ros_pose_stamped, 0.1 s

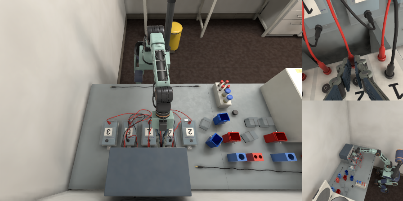R 782 53 169, 57 0 -82, 0 100 0, 10. Base. Camera 886 5 889, -44 0 -90, 0 100 0
pose: {position: {x: 0.7816, y: 0.0533, z: 0.1692}, orientation: {x: 0.001, y: 0.954, z: -0.001, w: 0.301}}
gripper: {position: 0.0099}
base: {forward: 0.0000, left: 0.0000, turn_left: 0.000}

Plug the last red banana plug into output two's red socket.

pose: {position: {x: 0.7803, y: 0.0535, z: 0.1697}, orientation: {x: 0.001, y: 0.953, z: -0.001, w: 0.302}}
gripper: {position: 0.0000}
